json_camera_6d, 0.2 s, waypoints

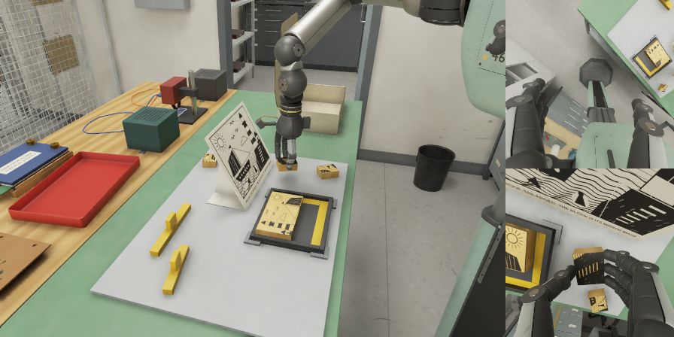R 103 -27 1072, -1 86 51, -11 -51 85, 38, tips 0 -28 144, 23 28 146, 0 28 147, -23 28 146. L 307 -108 347, 1 86 52, -38 -47 79, 126, tips 0 76 145, 23 -74 147, 0 -74 147, -23 -74 147. Base. Camera 611, -1 -86 -52
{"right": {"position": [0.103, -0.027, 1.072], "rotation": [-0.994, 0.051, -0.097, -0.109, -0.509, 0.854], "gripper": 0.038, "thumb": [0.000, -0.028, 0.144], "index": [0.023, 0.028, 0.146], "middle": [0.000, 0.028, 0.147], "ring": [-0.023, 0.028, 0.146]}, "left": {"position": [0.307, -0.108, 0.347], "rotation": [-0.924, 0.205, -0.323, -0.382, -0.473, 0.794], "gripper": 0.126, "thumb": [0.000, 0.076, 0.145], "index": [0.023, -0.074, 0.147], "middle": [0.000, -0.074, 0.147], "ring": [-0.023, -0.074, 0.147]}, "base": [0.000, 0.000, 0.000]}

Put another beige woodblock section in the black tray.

{"right": {"position": [0.109, -0.013, 1.031], "rotation": [-0.982, -0.100, 0.158, 0.187, -0.504, 0.843], "gripper": 0.024, "thumb": [0.000, -0.015, 0.140], "index": [0.023, 0.020, 0.144], "middle": [0.000, 0.019, 0.145], "ring": [-0.023, 0.020, 0.144]}, "left": {"position": [0.306, -0.108, 0.346], "rotation": [-0.924, 0.204, -0.323, -0.382, -0.475, 0.793], "gripper": 0.126, "thumb": [0.000, 0.076, 0.145], "index": [0.023, -0.074, 0.147], "middle": [0.000, -0.074, 0.147], "ring": [-0.023, -0.074, 0.147]}, "base": [0.000, 0.000, 0.000]}
